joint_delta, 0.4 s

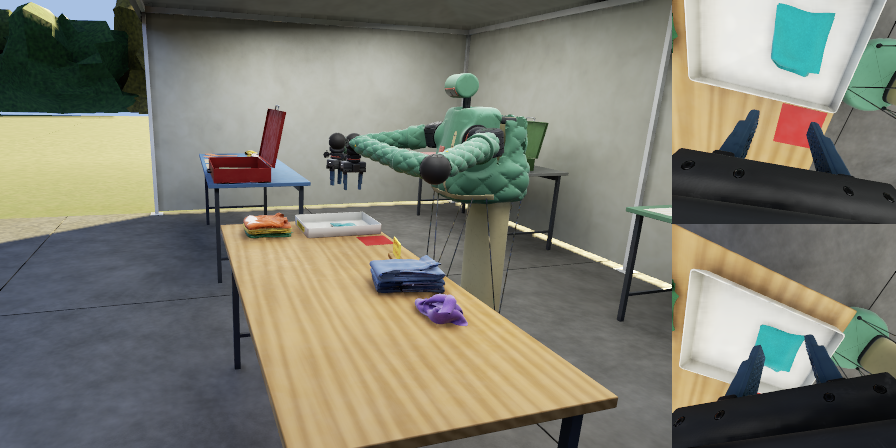R joints 76 45 -75 115 -98 98 123, 695 -150 215, 1 0 -100, -81 -58 -1, 50. L joints 81 38 -80 114 85 -97 -15, 687 75 230, 0 -1 -100, -100 1 0, 59. Torso joints 680. Base. Camera 1468 2200 644, -30 -92 -25, -95 31 3

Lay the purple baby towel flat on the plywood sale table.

R500499500500500501501500 L500501500500500500499500 B500516500
